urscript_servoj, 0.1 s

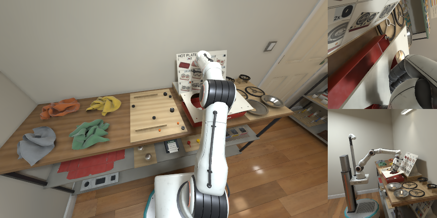R joints 14 40 60 -77 118 15, 599 -265 107, -58 7 -81, 14 -97 -18, 15, tips 22 50 176, 30 83 177, 6 89 177, -17 106 172, -39 87 155. Torso joints 432. Base. Head -5 45. Camera 24 148 621, 70 -6 -71, -9 -100 0
servoj([0.2364, 0.6923, 1.0520, -1.3507, 2.0623, 0.2649])
rq_move(226)
set_thumb([0.022, 0.050, 0.176])
set_index([0.030, 0.083, 0.177])
set_middle([0.006, 0.089, 0.177])
set_ring([-0.017, 0.106, 0.172])
set_little([-0.039, 0.087, 0.155])
set_torso([0.432])
set_base([0.000, 0.000, 0.0000])
set_head([-0.0873, 0.7869])

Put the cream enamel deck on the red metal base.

servoj([0.2402, 0.7021, 1.0541, -1.3318, 2.0480, 0.2779])
rq_move(254)
set_thumb([0.020, 0.060, 0.172])
set_index([0.030, 0.082, 0.177])
set_middle([0.006, 0.085, 0.174])
set_ring([-0.017, 0.103, 0.172])
set_base([0.000, 0.000, 0.0001])
set_head([-0.0874, 0.7839])
